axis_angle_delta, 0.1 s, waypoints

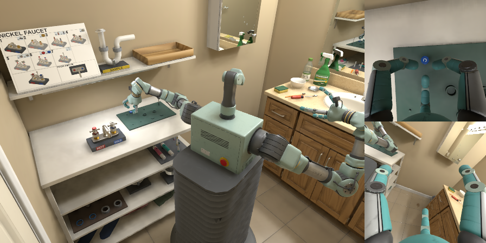R 398 -250 293, 29 95 -9, 95 -30 -4, 142, tips 0 -82 147, 71 41 147, -71 41 147. L 58 763 46, 2 47 -88, 98 17 11, 32, tips 0 24 133, 21 -12 133, -21 -12 133. Base. Camera -793 -466 861, 63 56 -54, 66 -75 -1

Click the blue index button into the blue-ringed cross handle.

right position: -0.1 0.0 0.0; rotation: 0.50 -0.87 -0.06 0.1
left position: 0.1 1.2 -2.3; rotation: -1.00 0.03 0.00 14.2; gripper: 3.2; thumb: 0.0 0.1 0.0; index: 0.0 0.0 0.0; middle: 0.0 0.0 0.0
base: 0.0 0.0 0.0
